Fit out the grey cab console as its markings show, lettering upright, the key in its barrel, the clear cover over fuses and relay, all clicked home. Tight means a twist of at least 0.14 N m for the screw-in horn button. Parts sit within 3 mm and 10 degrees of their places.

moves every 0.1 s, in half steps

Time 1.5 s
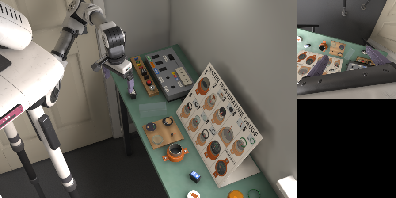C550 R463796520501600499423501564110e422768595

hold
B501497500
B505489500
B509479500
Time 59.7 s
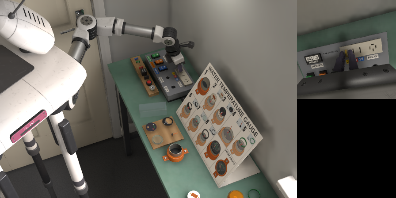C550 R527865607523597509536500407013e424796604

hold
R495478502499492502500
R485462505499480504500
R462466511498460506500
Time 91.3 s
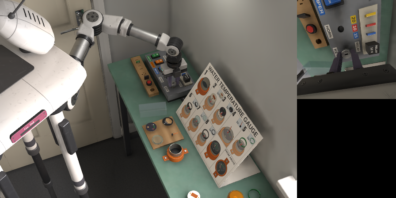C550 R518864582500600500593500536026e432786601

R500510500
hold
hold
hold
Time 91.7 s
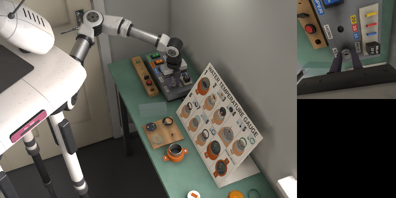C550 R518865582500600500593499536026e432787601

hold
R500510500
R500514500e499514504
R500518500
R500520500
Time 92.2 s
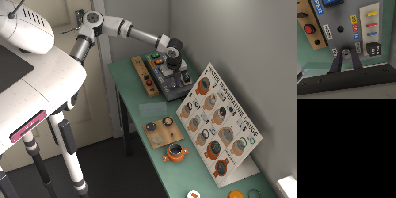C550 R518866582501600500593499536026e432788601

R500522500
R500526500
R500530500
R500528500
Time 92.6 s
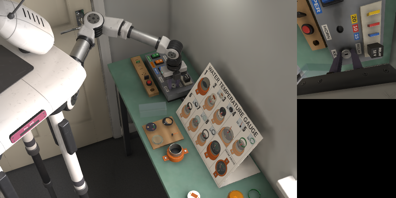C550 R519868582501600501593499536026e432789601

R500522500
hold
hold
R500512500
R500502500500500500511
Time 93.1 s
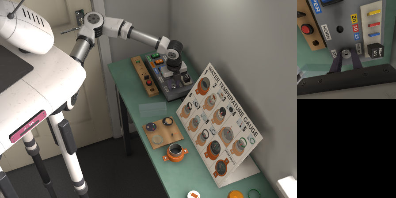C550 R519869582500600500593499536026e432789601

R500500500
hold
hold
hold
hold
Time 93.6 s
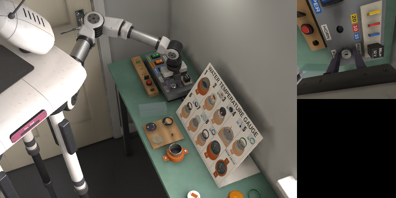C550 R519869582501600500593499536037e432789601

R494480504500516500500
R486460510500532500500
R469460518498550499500
R455476528498562499478
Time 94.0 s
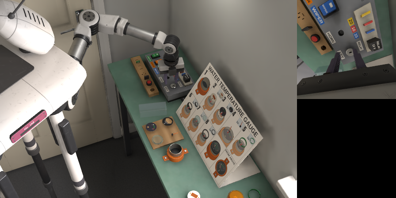C550 R515863583501600500599499516037e428787602

R447490533500570500500
R447494533500572500500
R445496532500572500500
R444498534500570500500
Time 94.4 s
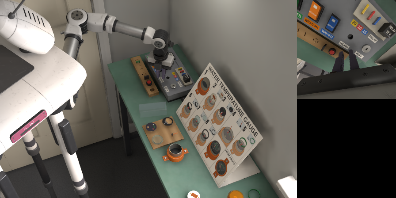C550 R503861591501600500591499459015e415787604

R446498535500570500500
R447498533500572500500
R447504533500572500500
R447510531500568500500
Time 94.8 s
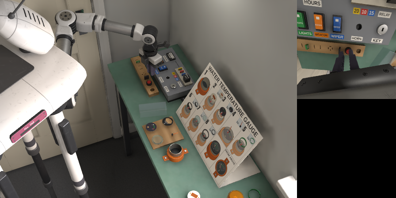C550 R491861598501600500560499420015e403789605

R460518526500560500500
R475522516500548500500
R488518508500528500500
R495508502
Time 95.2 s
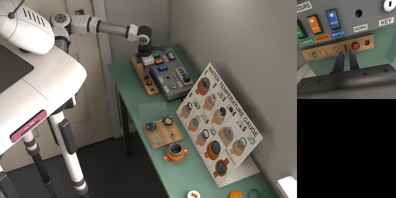C550 R487865602501600500535499406015e396792606

hold
hold
R500518500
R500536500
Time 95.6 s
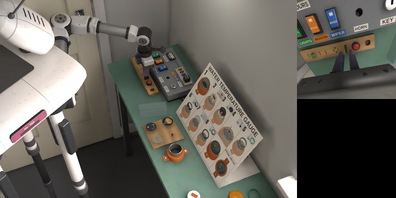C550 R486867601501600500535499406015e396793606

R500540500
R500532500
R500518500
hold
